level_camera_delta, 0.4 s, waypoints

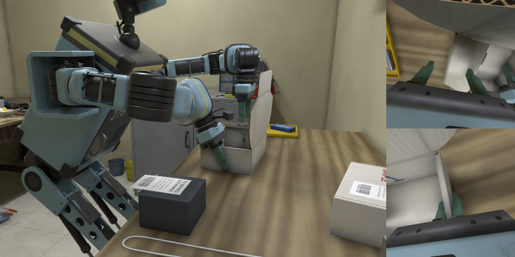R 100 330 888, 45 87 -19, -39 -1 -92, 10. L 186 229 1104, 1 100 0, -39 0 -92, 78. Base. Camera 353, 0 24 97, 100 0 0

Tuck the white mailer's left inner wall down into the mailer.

R502511498498501499499 L496557479496501470484 B500500500
